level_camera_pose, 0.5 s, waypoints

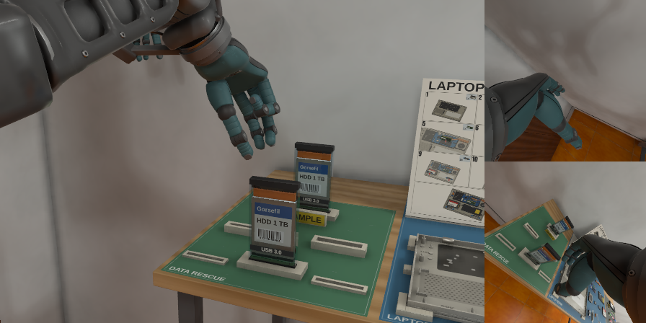R 18 149 607, 37 92 -16, 38 1 92, 51, tips 14 14 124, 23 80 126, 7 79 125, -10 40 66. L -223 73 1194, 12 99 -3, 50 -8 -86, 96, tips 15 12 123, 21 -106 124, 4 -106 125, -13 -107 122. Camera 373, 0 28 96, 100 -1 0
R504537402537592484538501592051t500500500i500500500m500500500r500500500 L444518548512599497550492414096t500500500i500500500m500500500r500500500

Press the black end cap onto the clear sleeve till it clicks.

R504537401537591484538501593051t500499500
